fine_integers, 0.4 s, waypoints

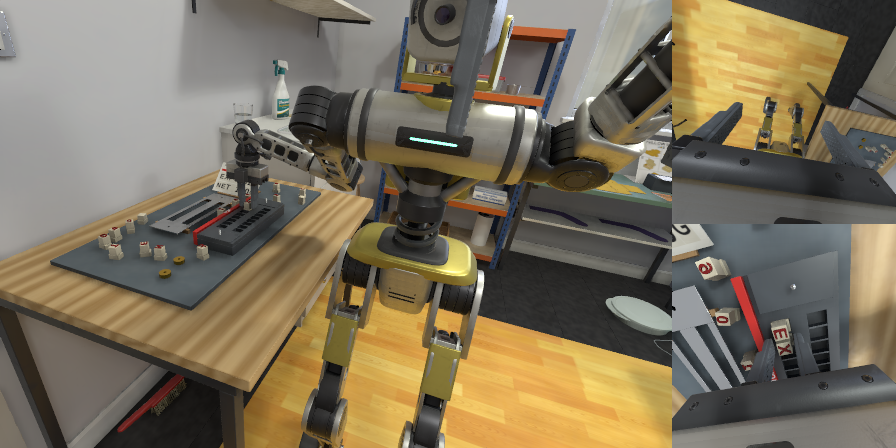R -156 -498 67, 0 0 -100, 0 100 0, 28. L 458 83 464, 0 0 -100, 0 -100 0, 110. Base. Camera 698 18 491, -87 -24 -43, -31 95 9
-15634,-49849,6717,66,31413,77,2786,45794,8336,46359,31410,1,-5,11000,0,0,0

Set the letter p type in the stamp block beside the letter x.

-15576,-49927,8124,50,31422,72,3231,45771,8322,46375,31411,2,-4,11000,-5,-2,-1
